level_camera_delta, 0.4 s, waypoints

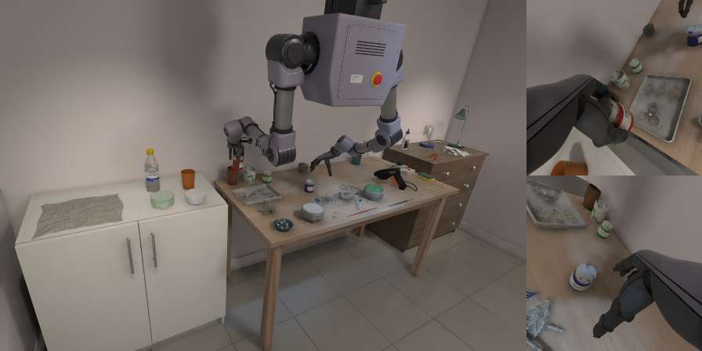R 382 614 1580, 0 100 0, -84 0 54, 96, tips 15 -12 123, 26 105 124, 5 106 125, -16 106 122, -40 102 103. L -89 512 1368, 0 100 0, -10 0 -99, 46, tips 16 -16 124, 23 -77 126, 5 -79 126, -13 -70 122, -33 -71 109. Base. Camera 730, 3 38 92, 100 -7 0

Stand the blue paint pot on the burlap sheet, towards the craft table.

R501499501500500500500i500500500 L501500501500500500485t503471493i499517497m500512497r500502499l500500500 B489555529
